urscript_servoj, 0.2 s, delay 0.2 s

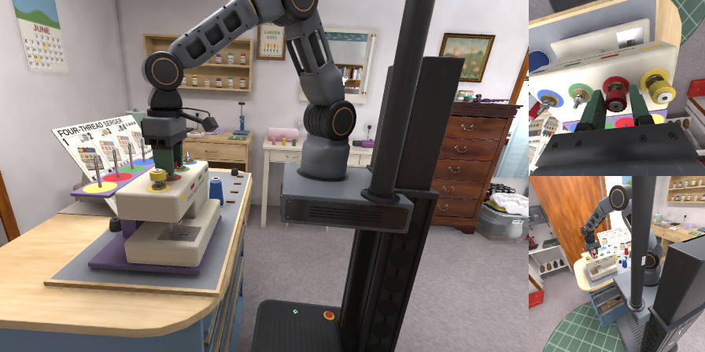R joints -34 24 103 -1 53 -147, 433 226 236, 0 0 -100, -4 100 0, 37. Torso joints 579. Base. Camera 179 744 406, 8 -94 -33, -99 -10 5
servoj([-0.5977, 0.4248, 1.8022, -0.0248, 0.9271, -2.5658])
rq_move(153)
set_torso([0.579])
set_base([0.000, 0.000, 0.0000])

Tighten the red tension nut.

servoj([-0.5985, 0.4230, 1.8069, -0.0251, 0.9213, -2.7139])
rq_move(210)
